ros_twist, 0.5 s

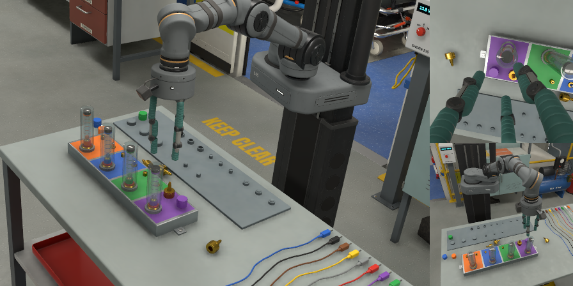R 613 307 199, 4 9 -99, 88 -48 -1, 52. Base. Camera 1232 1496 990, -46 -74 -50, -87 48 9

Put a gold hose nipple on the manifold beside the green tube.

twist: {linear: {x: -0.060, y: 0.136, z: -0.044}, angular: {x: 0.03, y: -0.24, z: 1.25}}
gripper: {position: 0.052}
cmd_vel: {linear: {x: 0.000, y: 0.000}, angular: {z: 0.000}}
